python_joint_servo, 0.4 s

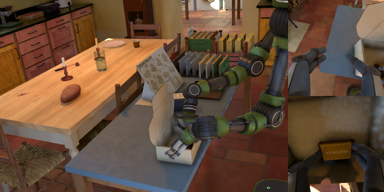R joints -46 37 50 33 -62 122, 493 277 38, 0 0 -100, 7 -100 0, 67, tips 0 -41 145, 12 43 146, -12 43 147. L joints 58 12 98 61 -111 44, 480 547 155, 69 7 -72, 10 -99 1, 50, tips 0 34 145, 12 -33 147, -12 -33 147. Torso joints 624. Base. Camera 34 1586 915, 42 -81 -41, -90 -42 -11
right.servo_j([-0.796, 0.646, 0.867, 0.579, -1.080, 2.131])
right.gripper.move(0.067)
right.move_thumb(0.000, -0.041, 0.145)
right.move_index(0.012, 0.043, 0.146)
right.move_middle(-0.012, 0.043, 0.147)
left.servo_j([1.015, 0.201, 1.715, 1.065, -1.935, 0.771])
left.gripper.move(0.050)
left.move_thumb(0.000, 0.034, 0.145)
left.move_index(0.012, -0.033, 0.147)
left.move_middle(-0.012, -0.033, 0.147)
torso.move(0.624)
base.move(0.000, 0.000, 0.000)

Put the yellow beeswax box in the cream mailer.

right.servo_j([-0.796, 0.634, 0.959, 0.557, -1.147, 2.179])
right.gripper.move(0.073)
right.move_thumb(0.000, -0.044, 0.145)
right.move_index(0.012, 0.047, 0.147)
right.move_middle(-0.012, 0.047, 0.147)
left.move_thumb(0.000, 0.035, 0.145)
left.move_middle(-0.012, -0.033, 0.146)
